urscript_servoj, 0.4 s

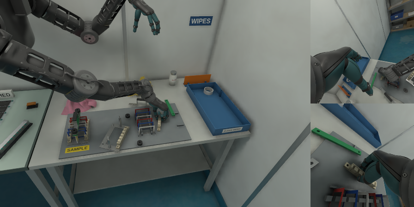R joints 45 -3 -66 36 1 -60 72, 634 -64 829, -4 -16 -99, 96 -29 0, 13, tips 15 33 125, 24 61 126, 6 61 126, -10 40 66. L joints 46 15 -18 104 49 -98 -1, 567 96 1271, 1 -15 -99, -74 66 -10, 96, tips 15 12 123, 21 -106 124, 4 -106 125, -13 -107 122. Torso joints 520. Base. Camera 406 -808 1568, 20 75 -63, 98 -21 5
servoj([0.7907, -0.0555, -1.1523, 0.6360, 0.0231, -1.0401, 1.2522]) # right
rq_move(219) # right
set_thumb([0.015, 0.033, 0.125]) # right
set_index([0.024, 0.061, 0.126]) # right
set_middle([0.006, 0.061, 0.126]) # right
set_ring([-0.010, 0.040, 0.066]) # right
servoj([0.8017, 0.2625, -0.3133, 1.8201, 0.8505, -1.7159, -0.0123]) # left
rq_move(0) # left
set_thumb([0.015, 0.012, 0.123]) # left
set_index([0.021, -0.106, 0.124]) # left
set_middle([0.004, -0.106, 0.125]) # left
set_ring([-0.013, -0.107, 0.122]) # left
set_torso([0.520])
set_base([0.000, 0.000, 0.0000])

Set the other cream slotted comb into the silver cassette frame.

servoj([0.7873, -0.0344, -1.1485, 0.6854, 0.0268, -1.0687, 1.2452]) # right
rq_move(255) # right
set_thumb([0.016, 0.047, 0.120]) # right
set_index([0.023, 0.054, 0.123]) # right
set_middle([0.005, 0.054, 0.122]) # right
set_ring([-0.010, 0.041, 0.061]) # right
